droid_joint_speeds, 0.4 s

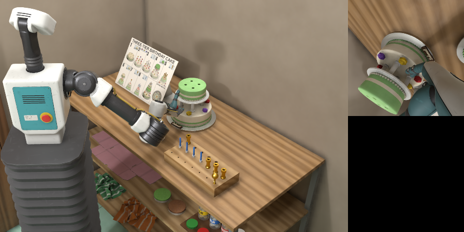R joints -27 52 96 -24 -32 -96, 415 -577 185, 88 -45 15, 9 -14 -99, 96, tips 15 -13 123, 24 106 124, 6 106 125, -10 40 66, -21 39 59. Torso joints 446. Base. Camera -1540 -465 1443, 82 -4 -57, -4 -100 0

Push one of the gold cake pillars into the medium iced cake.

[0.16, -0.15, 0.32, 0.36, -0.45, -0.11, 0.22, 0.000, 0.045, 0.005, 0.000, -0.032, 0.003, 0.000, -0.031, 0.000, 0.000, 0.000, 0.000, 0.000, 0.000, 0.000, 0.000, 0.000, 0.000, 0.000]
